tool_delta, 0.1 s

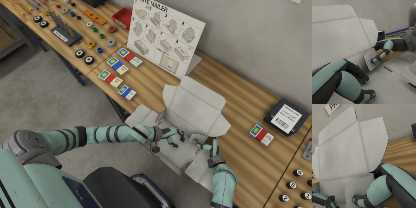R 121 792 249, -73 34 59, 64 5 77, 29, tips 13 19 104, 18 60 105, 3 62 105. L 37 810 232, 46 82 -36, -72 10 -68, 23, tips 13 -21 105, 18 -57 105, 3 -57 105. Base. Camera 1678, -7 88 47, 100 8 0

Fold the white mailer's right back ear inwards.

R502496504498500488493t500505499i500497499m500497499 L493501510498500498504t500500500i500500500m496491504 B500500500
